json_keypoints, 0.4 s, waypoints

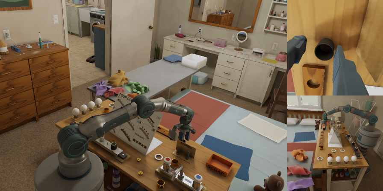R 736 -252 831, 0 0 -100, -98 17 0, 58. Base. Camera -488 -788 1863, 72 52 -46, 62 -78 7
{"arm": {"points": [735.6, -252.7, 951.3, 774.2, -259.0, 831.3, 697.3, -245.5, 831.3]}, "base": [0.0, 0.0, 0.000]}

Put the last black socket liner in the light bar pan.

{"arm": {"points": [736.5, -254.3, 939.3, 775.4, -260.6, 819.4, 698.5, -247.0, 819.2]}, "base": [-0.5, 0.2, 0.000]}
